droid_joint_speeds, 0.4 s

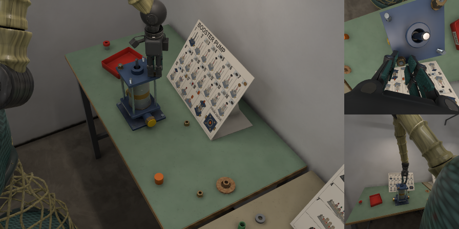R joints 142 0 -47 127 50 -36 -1, 469 -540 241, 0 1 -100, 99 14 0, 27. Torso joints 705. Base. Camera -584 -813 1112, 69 14 -71, 20 -98 0

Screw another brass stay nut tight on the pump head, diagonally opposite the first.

[0.31, 0.34, 0.25, 0.00, -0.86, 0.31, -1.48, 0.76, 0.002, 0.000, 0.000, 0.000]
